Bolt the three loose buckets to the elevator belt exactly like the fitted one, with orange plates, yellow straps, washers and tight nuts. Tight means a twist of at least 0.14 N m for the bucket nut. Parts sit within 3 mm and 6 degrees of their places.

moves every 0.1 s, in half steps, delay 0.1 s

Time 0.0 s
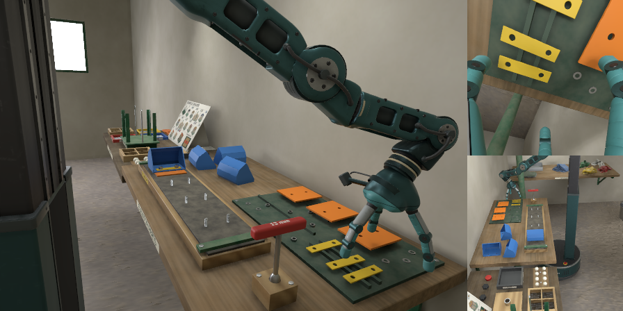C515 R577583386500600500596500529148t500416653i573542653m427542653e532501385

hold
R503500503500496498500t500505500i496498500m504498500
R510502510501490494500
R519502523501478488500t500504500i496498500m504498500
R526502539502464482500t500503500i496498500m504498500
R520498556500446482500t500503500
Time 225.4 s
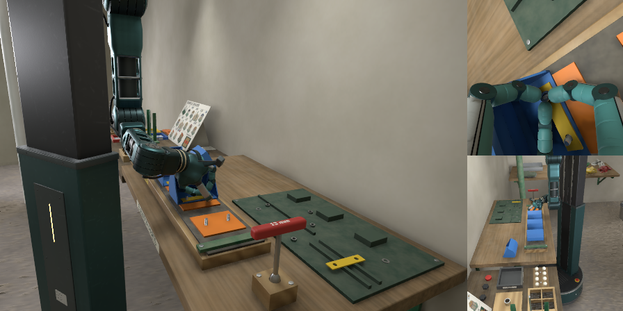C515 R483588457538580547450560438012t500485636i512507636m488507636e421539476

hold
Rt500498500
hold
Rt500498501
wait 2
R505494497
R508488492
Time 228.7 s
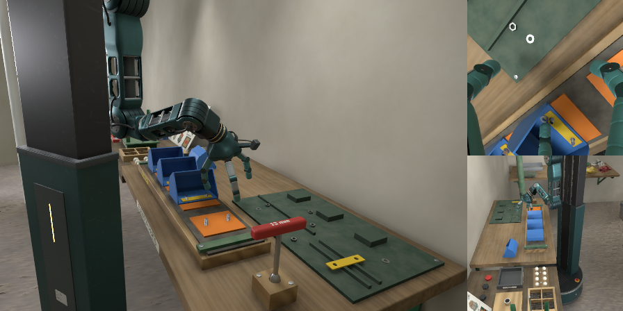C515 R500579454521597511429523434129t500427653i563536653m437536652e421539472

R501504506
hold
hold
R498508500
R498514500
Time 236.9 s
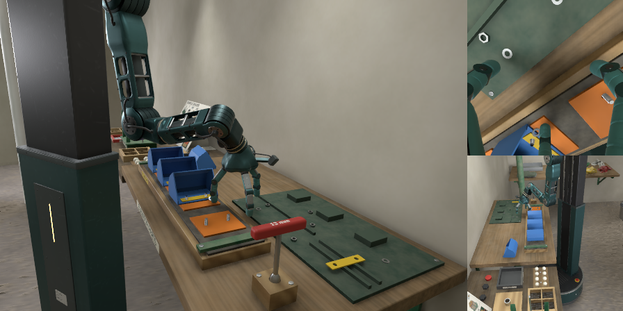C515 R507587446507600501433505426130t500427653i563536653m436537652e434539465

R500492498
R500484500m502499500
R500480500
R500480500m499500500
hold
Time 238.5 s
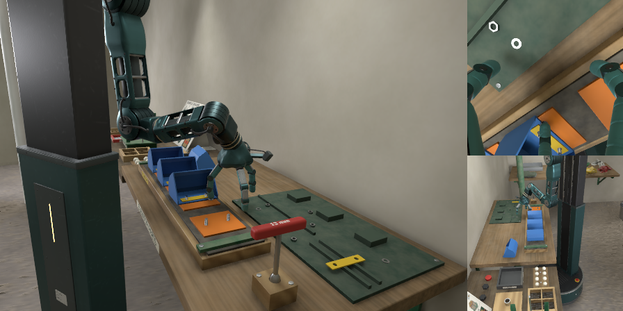C515 R504585450508600500433505426129t500427653i563536653m437537652e430539467

hold
R500504500
hold
R500506498
hold
R501508496
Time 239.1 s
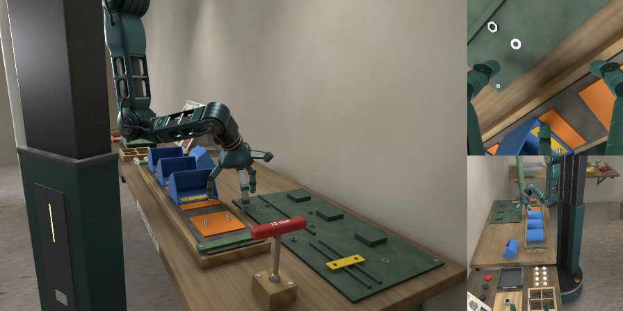C515 R504586450507600501433505426130t500427653i563536653m436537652e431539467

R503508495m501499501
R502508492m502499501
R502508492
R504506491m504498502
R507506489m505497502
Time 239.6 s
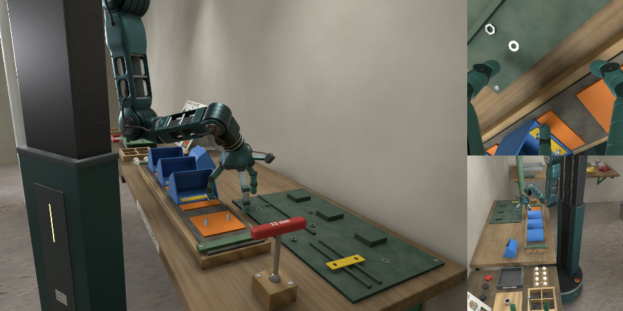C515 R505586449506600501433505426131t500427653i563536653m434538652e432539466

R507506489
R507506489m506496502
R507504487
R507502489m503498501
R504502493
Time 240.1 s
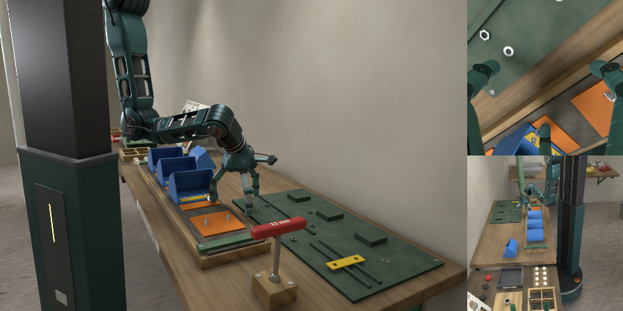C515 R506587446506600501433505426130t500427653i563536653m436537653e434539465

hold
R500500498
R500494498m503498500
R500486500
R500480500m500500499
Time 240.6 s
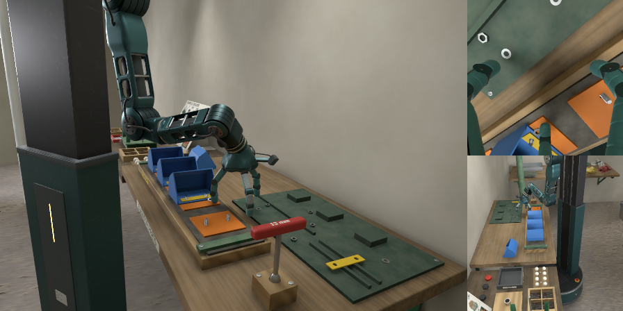C515 R507586445507600500433505426129t500427653i563536653m438536653e434539464

R500480500m498501500
R500486500
hold
hold
hold
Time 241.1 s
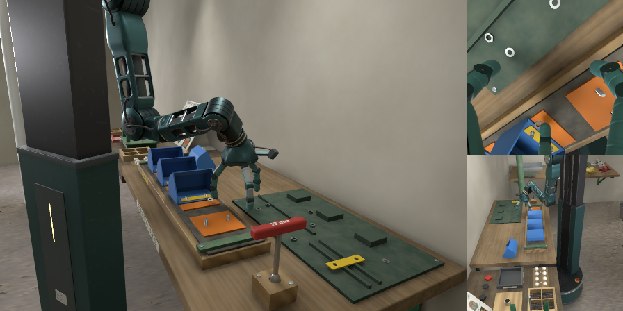C515 R507582445507600500433505426129t500427653i563536653m437537653e434539464

R496504507
R489506514
R484510517
R483512519
R489510512
R497508505
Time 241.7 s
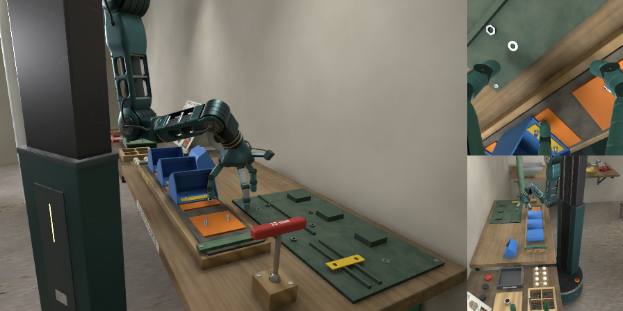C515 R504584449507600500433505426129t500427653i563536653m437537653e431539467

R500508500
R500508500
R500508500
hold
R498508502
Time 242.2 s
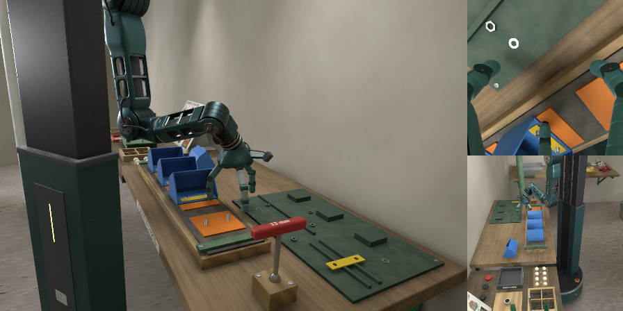C515 R504585449507600501433505426130t500427653i563536653m436537652e431539467

hold
hold
R500498500
R498486500t500497500i502501500m499501501
R500468500498498498500t500492500i507504500m493504500
R500452500500492500500t500491500i509505500m492505500
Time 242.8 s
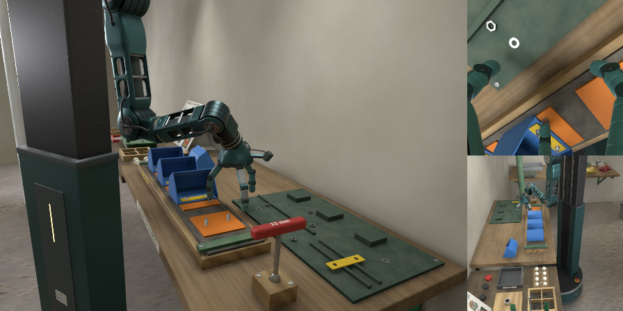C515 R503584449507600501433505426130t500426653i564537653m436537653e431539467

R500440502500474500500t500493500
R503432505500458500500t500497500
R524440503497454493500
R549454503498456483500
R566462507497458477500
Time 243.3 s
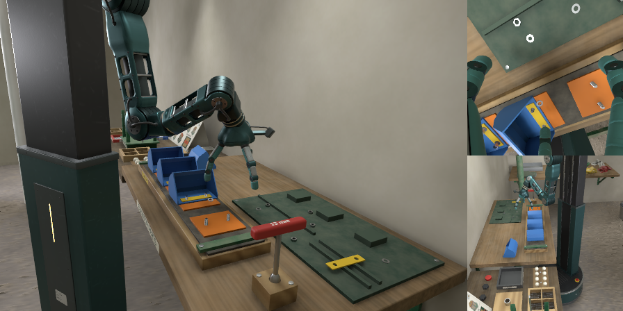C515 R507568450511599501459506409148t500416653i573542652m428542653e441537461

R574466509494460472500
R579470514491458469500
R580474518485456468500
R580478518477452466500
R578484516469446464500
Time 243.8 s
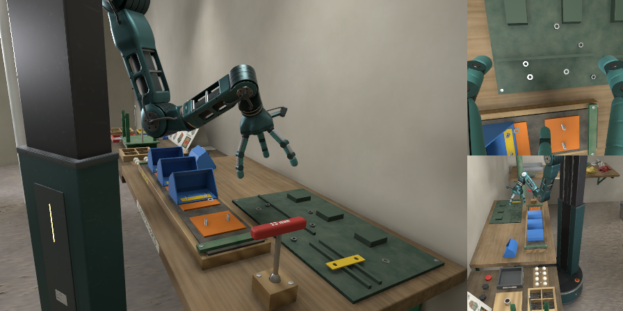C515 R528559453537593501500501400148t500416653i573542652m428542653e453533458

R574486509457442464500
R567488501447440463500
R555492492440438468500
R543492483434438473500
R532492477431438480500
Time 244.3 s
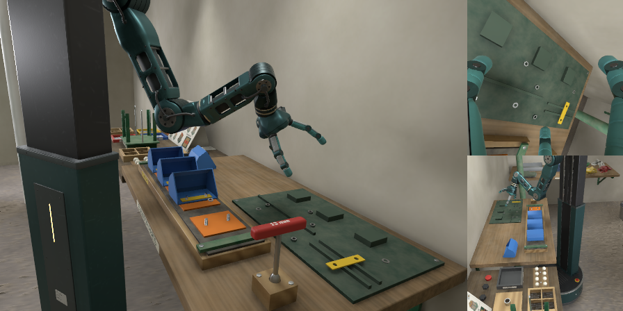C515 R547556453566575491545451425148t500417653i573542652m428542653e459531461

R520494474429438488500
R508496475429438498500
R499496477429438506500
R489498477429438515500
R478500479431438523500
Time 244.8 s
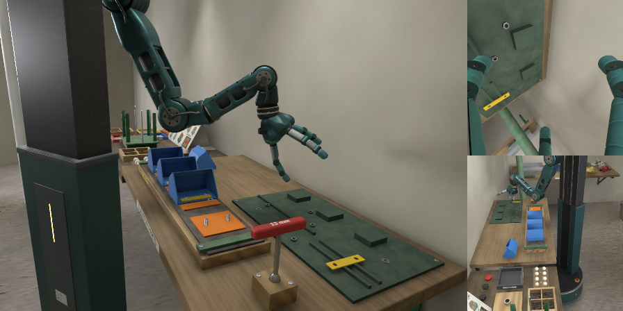C515 R551554446575565488565425504148t500417653i573542652m428542653e460531464

R465502484435438532500
R455504490440438540500
R445504500447436545500
R436506510454436549500
R431510523465436547500
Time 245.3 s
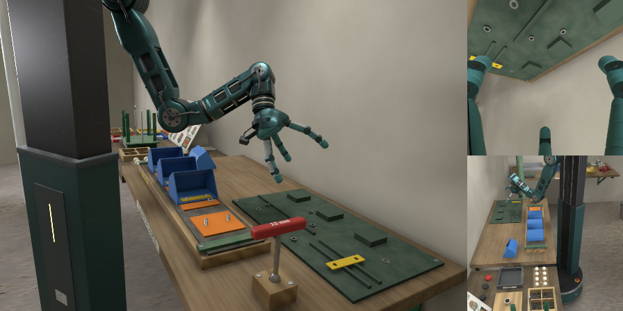C515 R540555443559580489561464571148t500416653i572542652m428542653e458532467

R428512535475438548500
R427514541485438546500
R430516546495438542500
R430520546499438539500
R429522543504436538500
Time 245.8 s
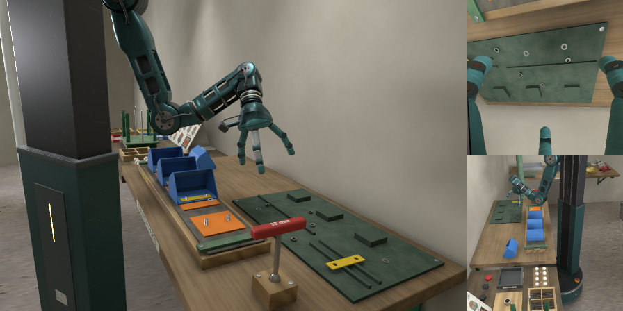C515 R520559453526596497515499599148t500416653i572542652m428542653e450535471

R429522541510434537500
R434522536511430533500
R457524525507422522500
R484530517503414513500
R497544512503410507500
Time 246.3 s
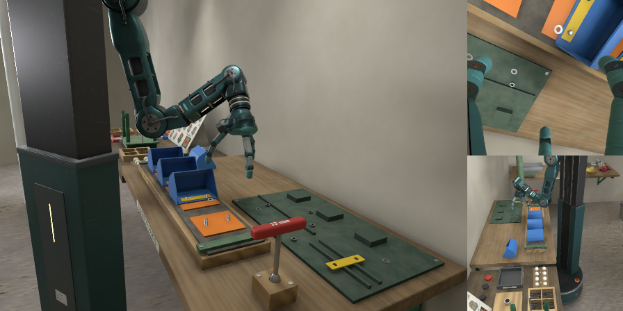C515 R503565464494599508452490587148t500417653i572542652m428542653e440538471

R500558510502416502500
R499568506502438500500
R499572504500462500500
R500558502500480500500
R500536502
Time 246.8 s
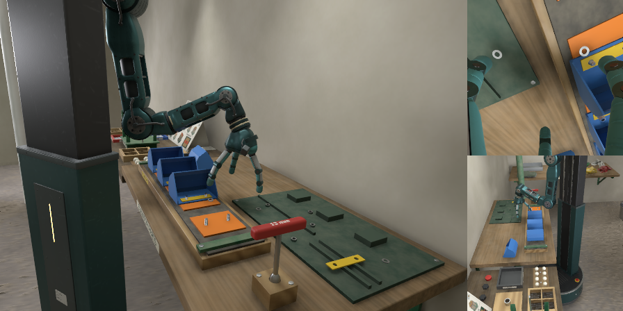C515 R502582466486599501409486538148t500417653i572542652m428542653e430539471

R500516500
hold
hold
hold
R500508498
R500516498
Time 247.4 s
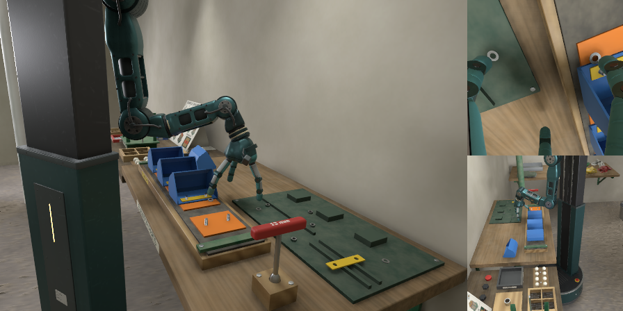C515 R502586466486599502408486537148t500417653i572542652m428542653e429539471

R500516498
R500512498
R500508500
R500506500
R500504500
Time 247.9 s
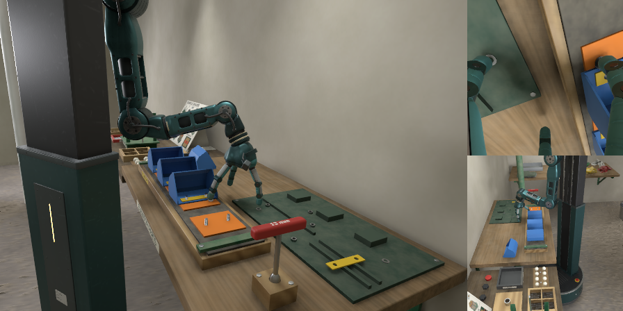C515 R502589465486599502408486537148t500417653i572542652m428542653e429539470

hold
R500502500
hold
hold
Ri499499500
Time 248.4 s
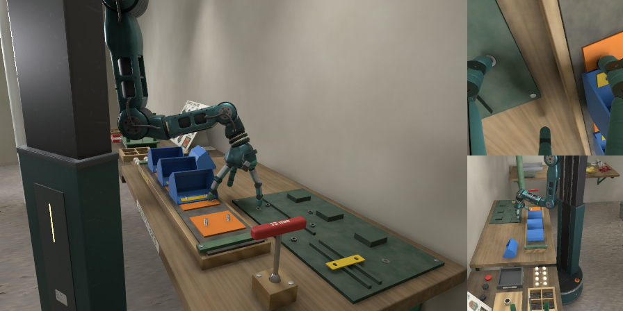C515 R502590465486599501408486537148t500416653i573542652m428542653e429539470

hold
R500502498
R503502497
hold
R502502498i499499501
R503502497
R503502497
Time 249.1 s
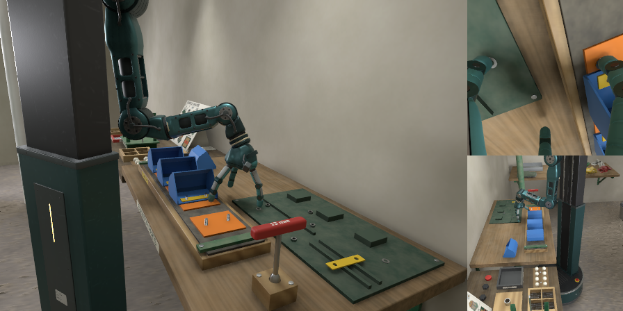C515 R503590465486599502408486537148t500416653i573542652m428542653e429539470

R505502497
R505502495
R505500495
R505500495
R505502495i498499501
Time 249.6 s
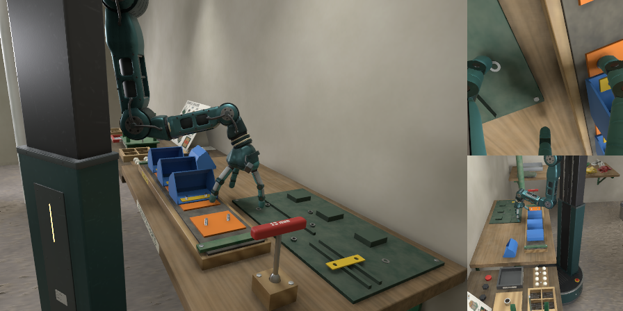C515 R504590464486599501408486537148t500416653i573542652m428542653e431539470

R506500493
R506500493
R505502495i498499501
R505502497i498499501
hold
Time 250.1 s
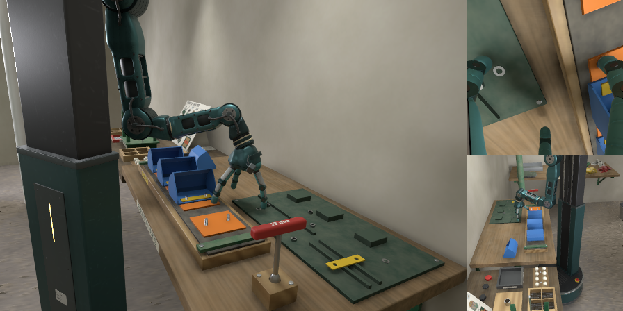C515 R505590462486599501408486537148t500416653i573542652m428542653e432539470

R500500498
Ri497498501
R500492500
R500484500
R500480500i500500499
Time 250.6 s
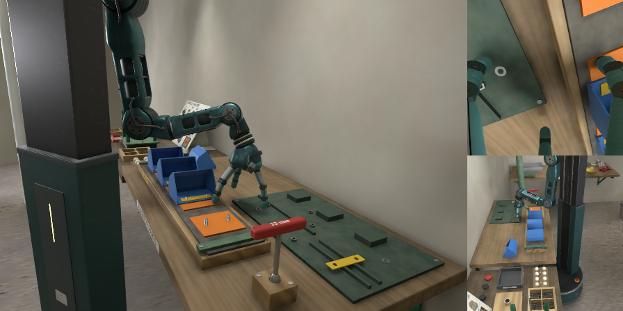C515 R506588462486599502408486537148t500416653i570541653m428542653e432539470

R500480500i501501499
R500488500i502501499
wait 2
Rt500503500i497498500m502499500
Rt500508500i492496500m507496500
Rt500512500i489494500m510494500
